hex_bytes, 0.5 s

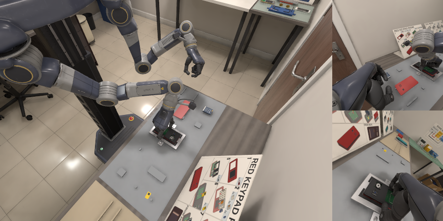R -10 715 368, 7 100 -5, -59 0 -81, 30, tips 16 16 108, 16 78 108, 7 44 70, -10 41 62, -21 40 56. L 113 599 625, -24 85 -47, -67 21 72, 6, tips 18 -32 106, 18 -62 108, 6 -43 74, -10 -40 66, -21 -39 59. Base. Camera 736, -1 82 57, 100 2 0

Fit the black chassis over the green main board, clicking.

8047F880C800800800A507F877B8447E789084E80080080E800800800800800800800800800800800800EFB800800800800800800800800800800800800800800800800800800
